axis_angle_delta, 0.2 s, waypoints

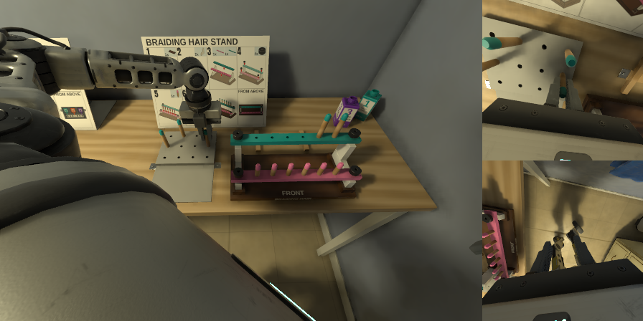R 326 -203 232, 0 0 -100, -47 -88 0, 42. L 374 394 62, 0 0 -100, 61 -79 0, 12. Base. Head 37 53. Camera 99 45 492, 49 37 -79, 60 -80 0

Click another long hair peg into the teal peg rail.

right rotation: -0.02 0.08 1.00 0.2
left position: 0.0 0.0 0.1; rotation: 0.69 -0.25 0.68 0.4; gripper: 0.0
base: 0.0 0.0 0.0
head: -0.2 -0.1
